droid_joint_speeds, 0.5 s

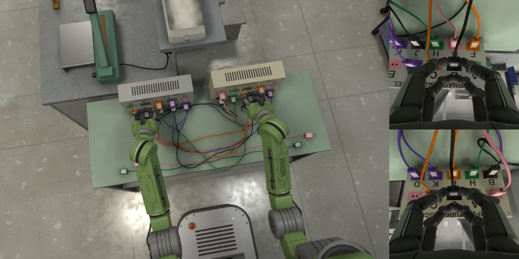R joints 0 -23 71 69 23 -82 -66, 638 -200 974, 73 0 -68, 1 100 0, 17, tips 18 -17 146, 18 15 146, -18 4 147, -18 -5 147. L joints 4 -24 75 64 26 -80 -71, 640 222 974, 73 0 -68, 0 100 0, 18, tips 19 17 146, 18 -17 146, -18 -6 146, -18 5 146. Torso joints 699. Base. Camera 280 91 2014, 25 -4 -97, -17 -99 0

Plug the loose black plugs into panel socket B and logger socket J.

[-0.01, 0.13, -0.06, -0.11, -0.05, 0.05, 0.02, 0.98, 0.000, 0.000, 0.000, 0.000, 0.000, 0.000, 0.000, 0.000, 0.000, 0.000, 0.000, 0.000, 0.01, 0.15, -0.06, -0.13, 0.02, 0.01, -0.04, 0.98, 0.000, 0.000, 0.000, 0.000, 0.000, 0.000, 0.000, 0.000, 0.000, 0.000, 0.000, 0.000, 0.000, 0.000, 0.000, 0.000]
